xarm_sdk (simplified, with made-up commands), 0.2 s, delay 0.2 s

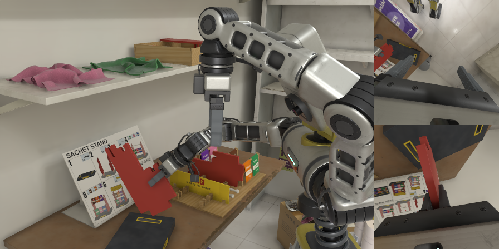R 521 -174 218, 69 -8 -72, 26 95 15, 12. L 339 218 543, 0 0 -100, 0 100 0, 110. Base. Camera 374 902 774, 3 -95 -31, -100 -4 1
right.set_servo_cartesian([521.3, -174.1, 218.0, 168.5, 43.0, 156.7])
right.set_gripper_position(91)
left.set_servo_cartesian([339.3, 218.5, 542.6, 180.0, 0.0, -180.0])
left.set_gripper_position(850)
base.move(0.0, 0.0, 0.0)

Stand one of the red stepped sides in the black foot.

right.set_servo_cartesian([555.7, -62.7, 188.3, 169.7, 60.9, 159.8])
right.set_gripper_position(0)
left.set_servo_cartesian([339.1, 218.6, 542.5, 180.0, 0.0, -180.0])
base.move(-0.2, 0.0, 0.0)
